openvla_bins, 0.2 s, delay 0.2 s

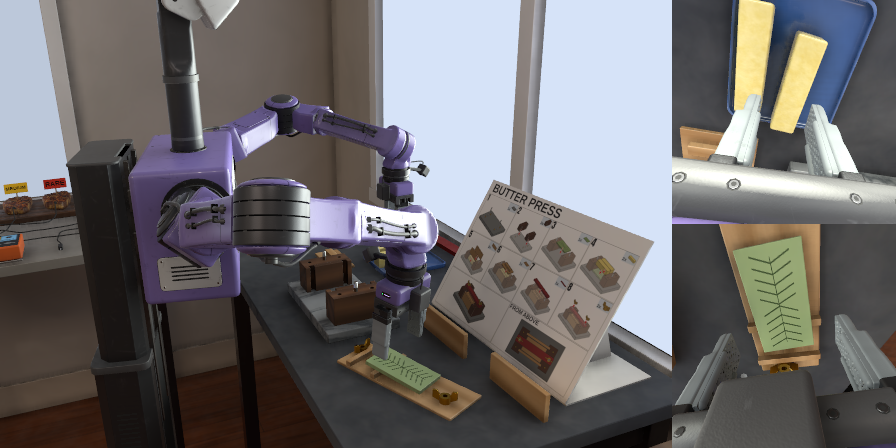R 110 202 1141, -5 92 40, -67 27 -69, 90. L 150 6 1624, 3 94 33, 39 30 -87, 42. Base. Camera 651, -3 -94 -33

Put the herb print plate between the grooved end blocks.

128 128 128 128 128 128 244 129 136 134 128 128 128 114 128 128 128
